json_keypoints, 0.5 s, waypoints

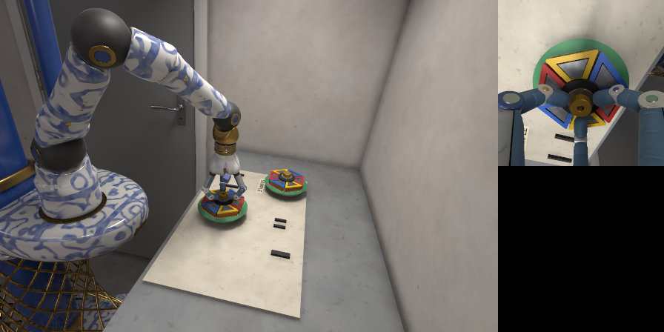R 432 163 73, 0 0 -100, -98 17 0, 34, tips 0 -25 132, 22 12 133, -21 12 133. Base. Camera 624 -524 561, -15 87 -47, 97 21 8
{"arm": {"points": [431.7, 163.8, 192.7, 458.3, 158.6, 72.8, 405.5, 168.0, 72.6], "thumb": [0.0, -24.8, 132.2], "index": [21.7, 12.3, 132.7], "middle": [-21.5, 12.0, 132.6]}, "base": [0.0, 0.0, 0.000]}

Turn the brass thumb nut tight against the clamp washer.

{"arm": {"points": [431.3, 163.4, 192.6, 450.7, 182.1, 72.6, 412.9, 144.3, 72.5], "thumb": [0.0, -24.7, 132.2], "index": [21.8, 12.5, 132.8], "middle": [-21.4, 11.9, 132.5]}, "base": [-0.1, -0.2, 0.000]}
